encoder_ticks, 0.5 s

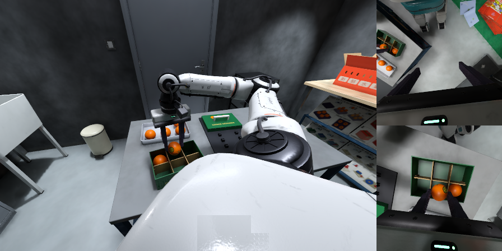R joints 63 90 -53 124 -85 98 -103, 327 -399 103, 0 0 -100, 67 74 0, 53. L joints 152 -6 -139 45 -15 110 -146, 438 47 440, 0 0 -100, 0 100 0, 128. Torso joints 350. Base. Head -64 35. Camera 108 -79 475, 35 -73 -58, -90 -43 0
2762,3068,1446,3457,1085,3165,873,53,3778,1984,468,2554,1877,3297,389,128,350,0,0,2048,1317,2452

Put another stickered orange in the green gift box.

2717,3078,1410,3465,1044,3095,868,64,3779,1985,468,2556,1877,3297,389,128,350,0,0,2048,1317,2452
